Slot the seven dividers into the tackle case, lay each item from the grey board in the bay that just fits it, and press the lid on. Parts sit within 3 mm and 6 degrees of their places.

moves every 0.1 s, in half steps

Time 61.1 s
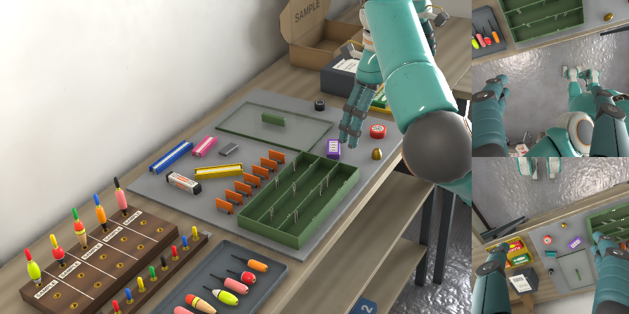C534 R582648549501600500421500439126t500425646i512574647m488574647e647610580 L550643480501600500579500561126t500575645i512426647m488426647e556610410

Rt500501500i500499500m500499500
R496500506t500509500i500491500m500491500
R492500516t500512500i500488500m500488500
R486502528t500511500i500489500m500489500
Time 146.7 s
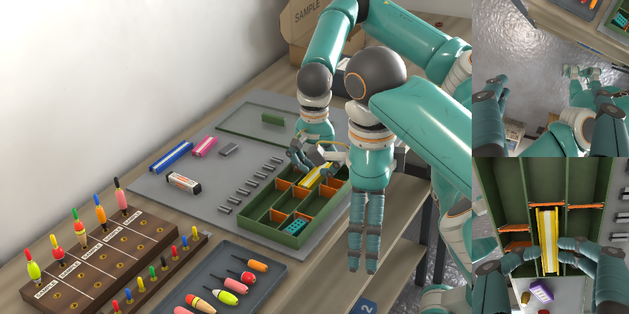C534 R527700524500600500419500558023t500478630i512518631m488518631e558629591 L534643412501600500528500596126t500575645i512426647m488426647e579613359

Rt500494500i500508500m500508500
Rt500496500
hold
hold
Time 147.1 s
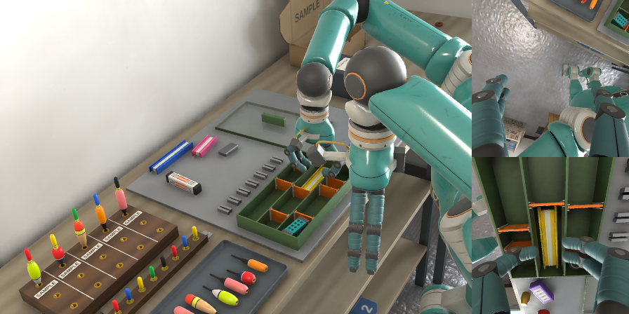C534 R527700524500600500419500558035t500473630i512525631m488525631e558629591 L534643412501600500528500596126t500575645i512426647m488426647e579613359

hold
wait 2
R500498500
R500496500
R500492500
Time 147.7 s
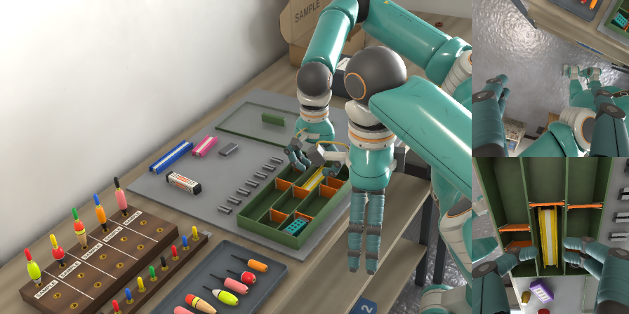C534 R527699524500600500419500558036t500473630i512526631m488526631e558628591 L534643412501600500528500596126t500575645i512426647m488426647e579613359

R500488500
R498486502t500504500i500496500m500496500
R490484508500502500500t500505499i500498499m500498499
R476484518t500504500i500496500m500496500
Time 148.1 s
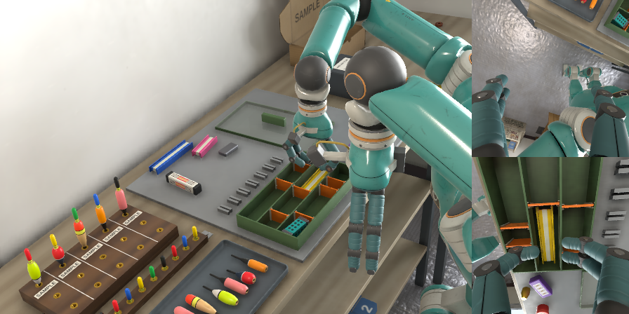C534 R525696525500600500419500559030t500477629i512524631m488524631e559627591 L534643411501600500528500596126t500575645i512426647m488426647e579613359

R450490540t500502499i500499499m500499499e506502506
R424498562t500503499i500498499m500498499e504512510
R410500573t500499500i500499500m500499500e498516506
R406502575502502500500t500499500i500498500m500498500e492516500
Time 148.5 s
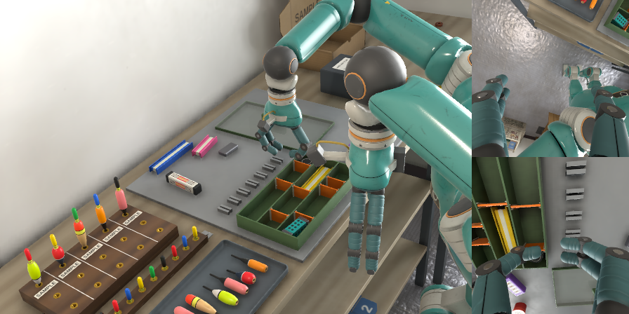C534 R508695538501600499419501559027t500478629i512522630m488522630e559630593 L534643412501600500528500596126t500575645i512426647m488426647e579614359

R406502575i500500501m500500501e484516492
R404500575
R408500573
R412502569502502502500
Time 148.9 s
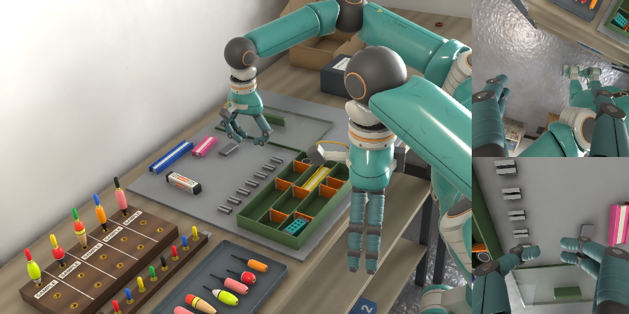C534 R488695555501600500420501560027t500477629i512522631m488522631e555634590 L534643412501600500528500596126t500575645i512426647m488426647e579614359

R424502560
R438502548
R462508530
R480512514
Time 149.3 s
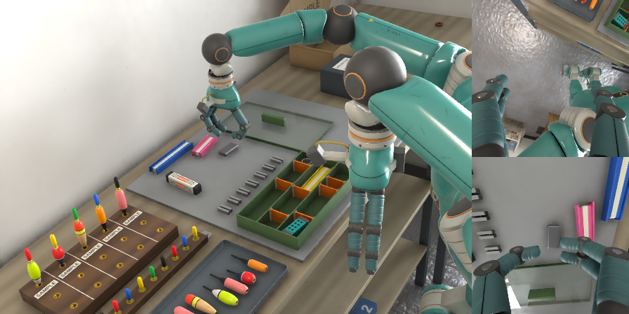C534 R476696564500600500420500560027t500477629i512522631m488522631e548639584 L534643412501600500528500596126t500575645i512426647m488426647e579614359

R492512504
R498508500
R500502500500502500500
hold
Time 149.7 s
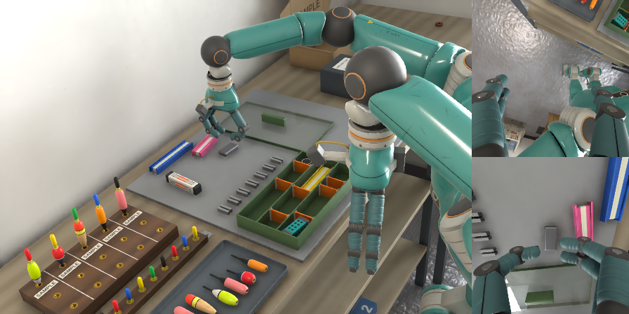C534 R475698564500600500421500561027t500477629i512522631m488522631e548640583 L534643412501600500528500596126t500575645i512426647m488426647e579614359

hold
R502520502500506500500e500502502
R502540504500512500500e502506504
R502540504500510500500e500516506
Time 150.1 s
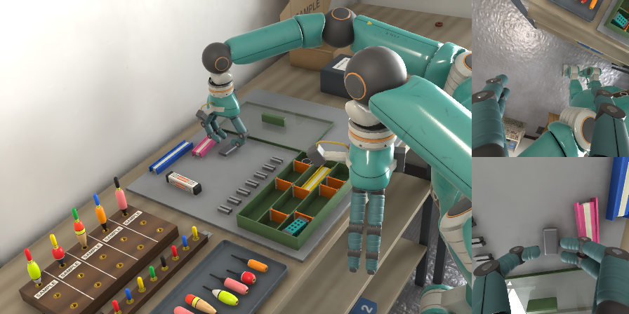C534 R476703565500600500424500565027t500477629i512522631m488522631e548640584 L534643412501600500528500596126t500575645i512426647m488426647e579613359

R500530502e500514504
R500516500
R500506498t500504501i500495500m500495500
R500504500t500505501
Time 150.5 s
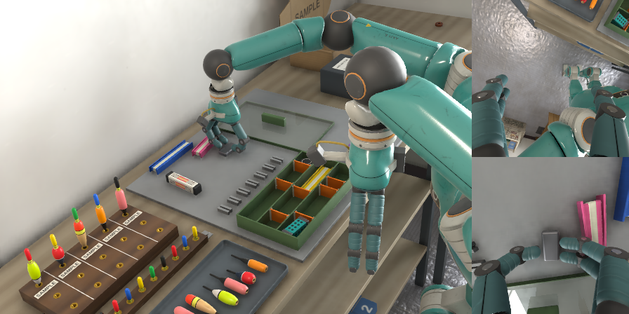C534 R476706565500600500425500566024t500479630i512520631m488520631e547642584 L534643412501600500528500596126t500575645i512426647m488426647e579613359

R500502500i500495500m500495500
Rt500504500i500499500m500495500
Rt500499499i500498499m500498499
Rt500502497i500497498m500497498
hold
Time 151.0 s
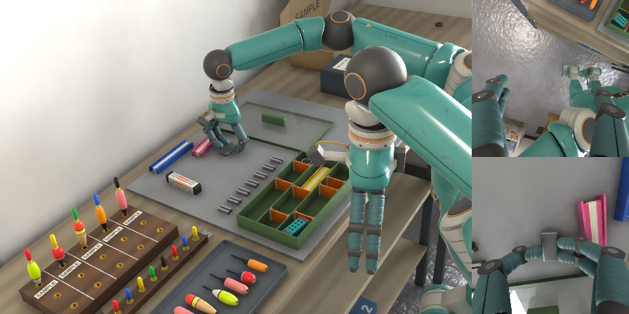C534 R476706565500600500425500566020t500480630i512517631m488517631e547642584 L534643412501600500528500596126t500575645i512426647m488426647e579613359

Rt500504498i500496499m500496499
Rt500505498m500496499
Rt500506498i500496499
Rt500507497i500495498m500495498
R500498500
hold
R500494500t500508496i500493497m500493497
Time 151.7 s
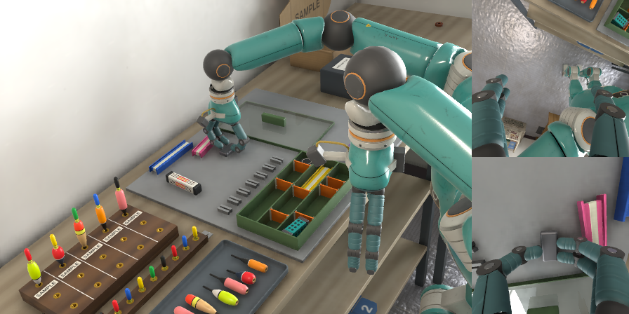C534 R476706565500600500425500566020t500480630i512517631m488517631e548642584 L534643412501600500528500596126t500575645i512426647m488426647e579613359

R500480500
R502464498t500510495i500492497m500492496
R518446488500498500500
R538438474
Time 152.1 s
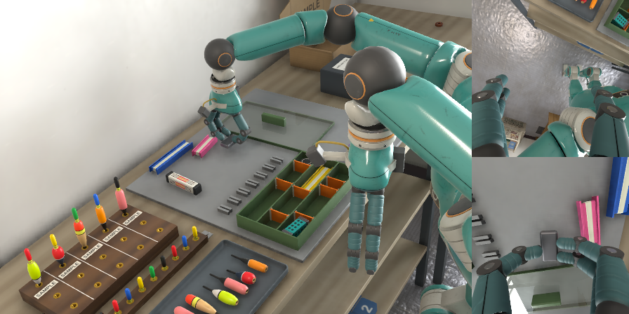C534 R479697563500600500424500565019t500480630i512517631m488517631e549639585 L534643412501600500528500596126t500575645i512426647m488426647e579613359

R566454458500498500500
R588482445500496500500e548470540
R598498441e546474536
R598500437498498500500e538480528
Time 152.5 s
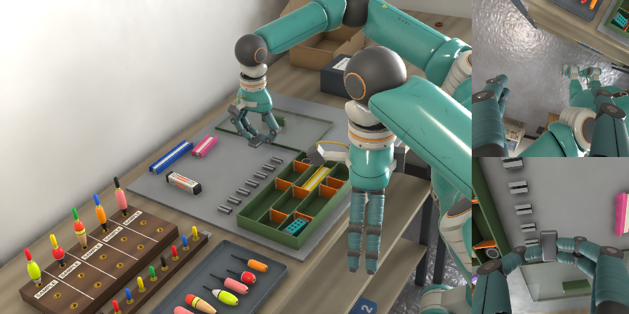C534 R498694551499600501423499563019t500480630i512517631m488517631e558632593 L534643412501600500528500596126t500575645i512426647m488426647e579614359

R598498437498496498500e532484522
R598498437498496498500e526482514
R598500437498496498500e522482510
R598500439e514486504
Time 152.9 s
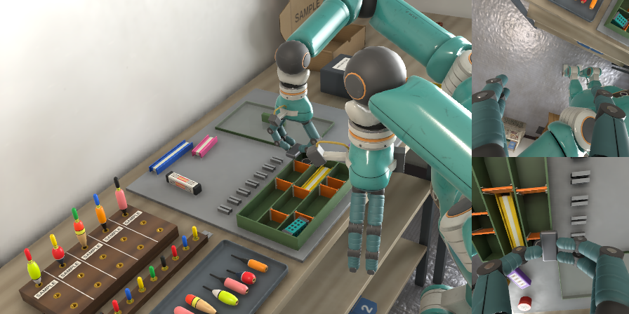C534 R520694537500600500421500561019t500480630i512517631m488517631e564628596 L534643412501600500528500596126t500575645i512426647m488426647e579613359

R596498439498498498500e508484498
R590498443498496500500e502482490
R576500450e498484490
R562502460500498498500e494486490
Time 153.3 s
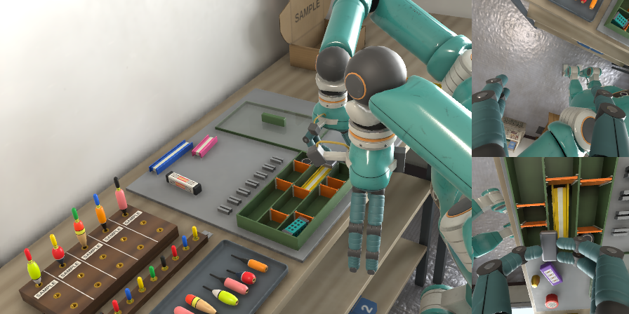C534 R538694526499600500420499560019t500480630i512517631m488517631e565624595 L534643411501600500528500596126t500575645i512426647m488426647e579613359

R538508474
R518512488
R506510496
R500506500
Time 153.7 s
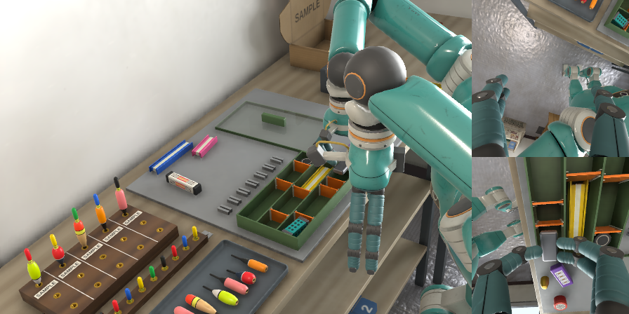C534 R542696524500600501419500559019t500480630i512517631m488517631e564624594 L534643412501600500528500596126t500575645i512426647m488426647e579613359

hold
R500500500498500500500
hold
hold
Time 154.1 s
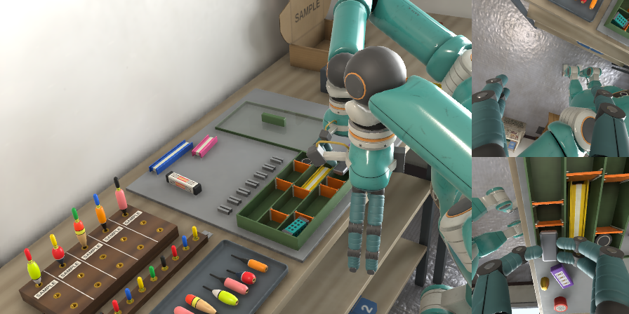C534 R542696524500600500419500559019t500480630i512517631m488517631e564624594 L534643412501600500528500596126t500575645i512426647m488426647e579613359

hold
R498510500500498500500
R500520502
R500520502
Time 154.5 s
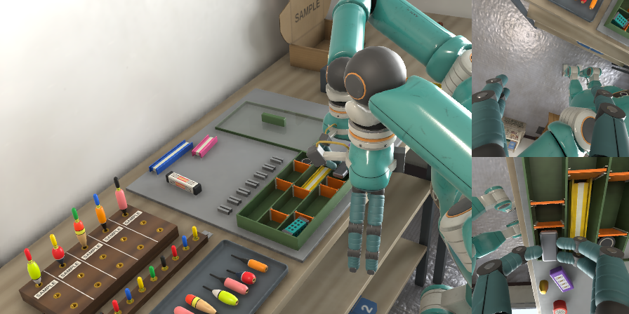C534 R542699524500600500419500559019t500480630i512517631m488517631e563626594 L534643412501600500528500596126t500575645i512426647m488426647e579613359

R500512500
R500506498
hold
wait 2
Rt500506497i500496498m500496498
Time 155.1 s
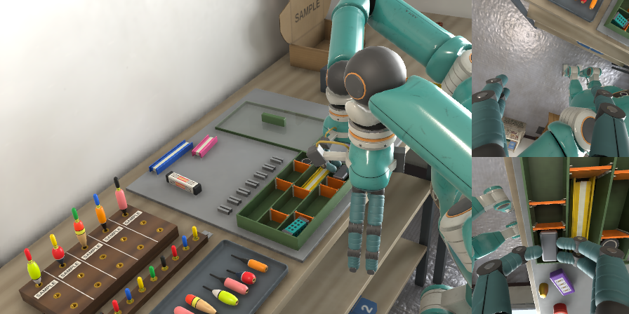C534 R542700524500600500419500559019t500480630i512517631m488517631e563627594 L534643412501600500528500596126t500575645i512426647m488426647e579613359

Rt500501500i500499500m500499500
Rt500498500i500502500m500502500
Rt500497500i500503500m500503500
Rt500493500i500507500m500507500
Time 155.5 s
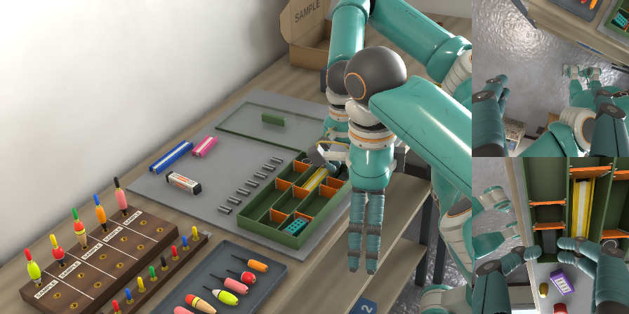C534 R542700524500600500419500559023t500478630i512518631m488518631e563626594 L534643412501600500528500596126t500575645i512426647m488426647e579613359

Ri500507500m500507500
Rt500497499
Ri500503499
hold
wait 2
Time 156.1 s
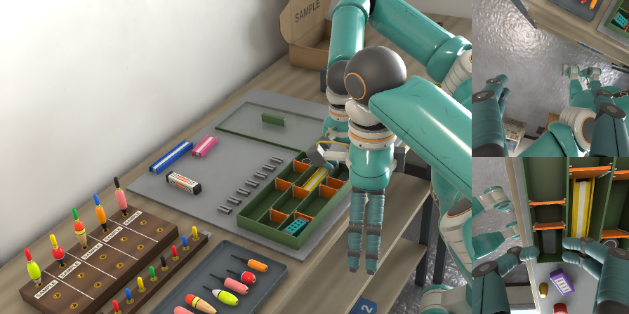C534 R542700524500600500419500559033t500474629i512525630m488524631e563626594 L534643412501600500528500596126t500575645i512426647m488426647e579613359

R500498500
R500496500
R500494500
R500490500
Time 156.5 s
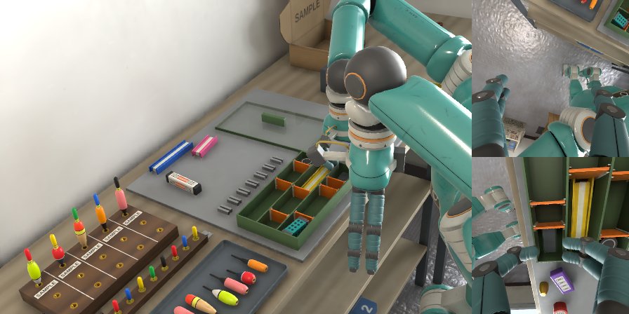C534 R542699524500600500419500559033t500474629i512525630m488524631e563626594 L534643412501600500528500596126t500575645i512426647m488426647e579613359

R500486502
R500484502t500495500i500505500m500506499
R500482500
R500482500i500505500
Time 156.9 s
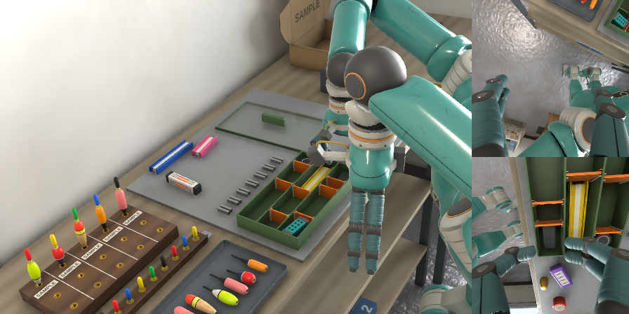C534 R542695524500600500419500559041t500470629i512528630m488529630e564625594 L534643412501600500528500596126t500575645i512426647m488426647e579613359

R500484500m500502500
R498490500t500499500
R498496500
hold
hold
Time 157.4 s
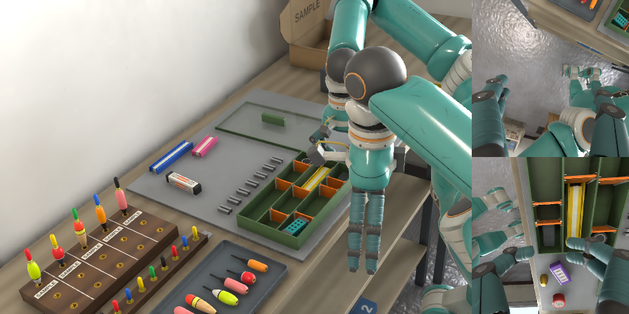C534 R542694524500600500419500559044t500469629i512530630m488530630e565624594 L534643412501600500528500596126t500575645i512426647m488426647e579613359

B498501495
B491504481
B484508464
B480510453
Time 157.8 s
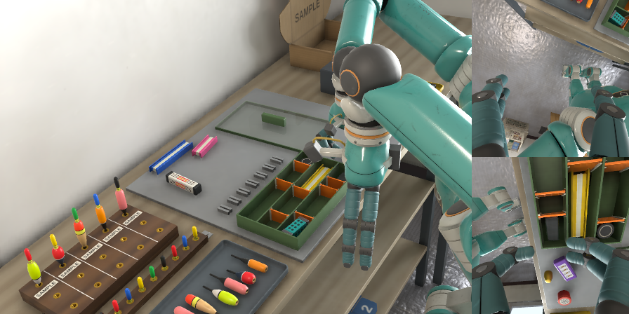C534 R547694526500600500422500563044t500469629i512530630m488530630e574624595 L534643414501600500533500594126t500575645i512426647m488426647e575613359

B480510452
R500500500 B484508462
B491504479
hold
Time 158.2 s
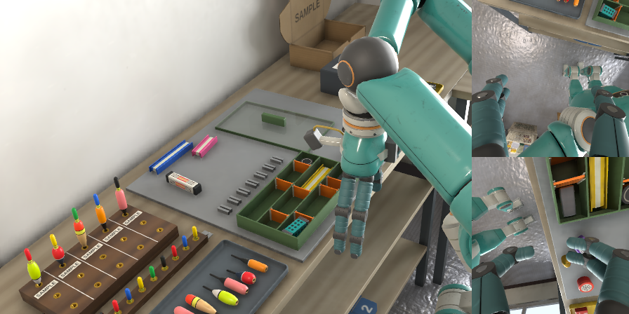C534 R560693528500600500430500571044t500469629i512530630m488530630e594624594 L534643419501600500543500590126t500575645i512426647m488426647e568613360

hold
hold
hold
hold
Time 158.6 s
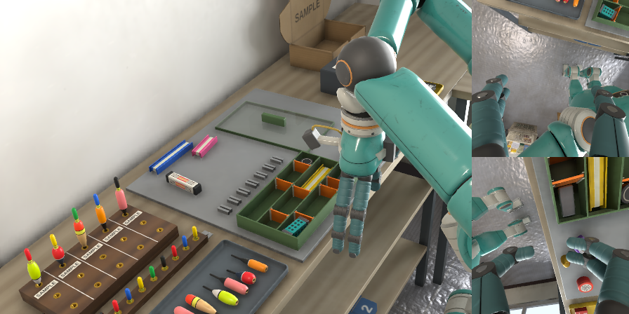C534 R559694529500600500430500571044t500469629i512530630m488530630e594624594 L533643419501600500543500590126t500575645i512426647m488426647e568613360

hold
hold
R504498512
R508494530500502500500
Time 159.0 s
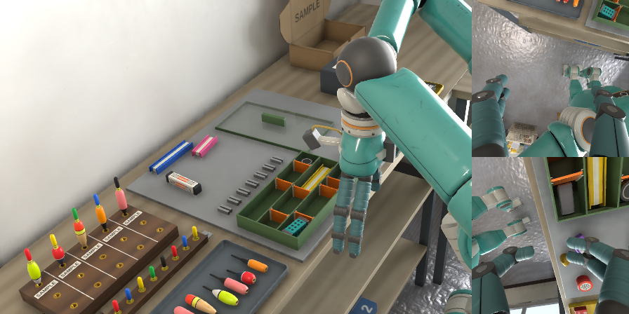C534 R560693530500600500430500571044t500469629i512530630m488530630e595624595 L533643419501600500543500590126t500575645i512426647m488426647e568613360

R516498556500504500500
R522504580500504500500
R527506596500506500500
R529508602502506500500
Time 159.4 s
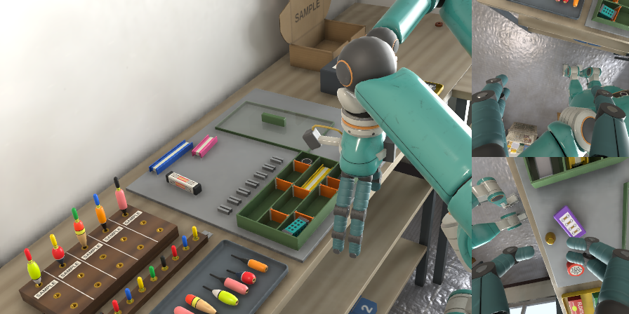C534 R565694548500600499433500574044t500469629i512530630m488530630e612628604 L533643419501600500543500590126t500575645i512426647m488426647e568614360

R527508600502506500500
R525506592502506498500
R522504578
R516506560502504500500
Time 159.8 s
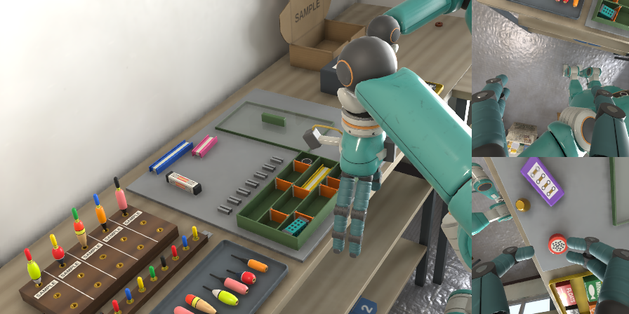C534 R570695567500600500435500576044t500469629i512530630m488530630e631634608 L533643419501600500543500590126t500575645i512426647m488426647e568614360

R510510536
R504514516
R500512506
R500508500
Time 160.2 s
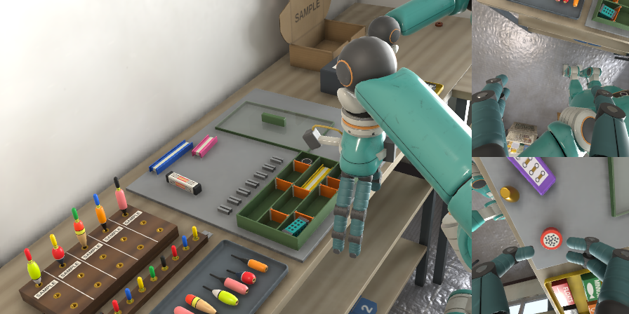C534 R571698571500600500436500577044t500469629i512530630m488530630e636635608 L533643419501600500543500590126t500575645i512426647m488426647e568613360

hold
hold
hold
R498516502
R498530502
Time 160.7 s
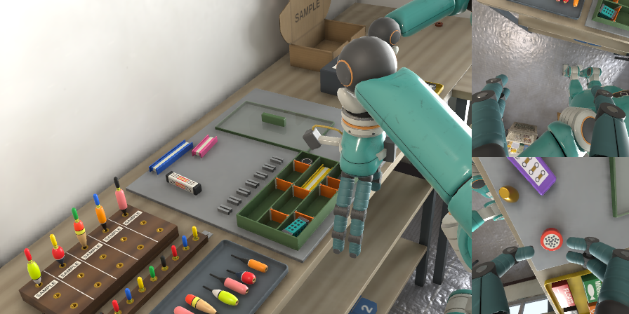C534 R571699571500600500436500577044t500469629i512530630m488530630e635635608 L533643419501600500543500590126t500575645i512426647m488426647e568613360

R500530502
R500522500
R500512500
R498506500t500505500i500496500m500496500
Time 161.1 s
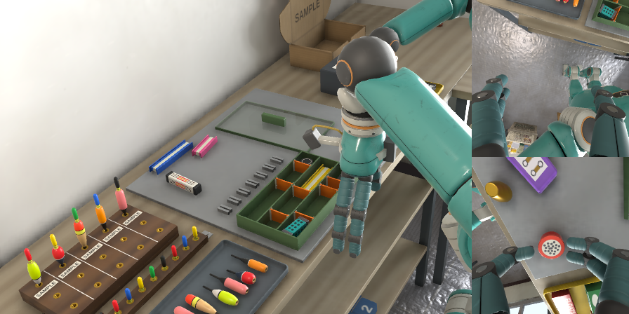C534 R571704571500600500436500577044t500469629i512530630m488530630e635637609 L533643419501600500543500590126t500575645i512426647m488426647e568613360

Rt500506500i500495500m500495500
R500502500m500495500
Rt500503500i500495500m500495500
Rt500502500i500495500m500495500
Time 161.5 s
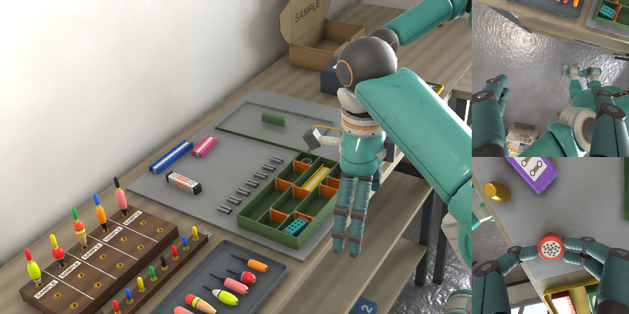C534 R571705571500600500436500577034t500474629i512525630m488525630e634637609 L533643419501600500543500590126t500575645i512426647m488426647e568613360

Rt500499500i500495500m500498500
Rt500497500i500498500m500501500
Rt500501499m500499499
Rt500504498i500498498m500497498
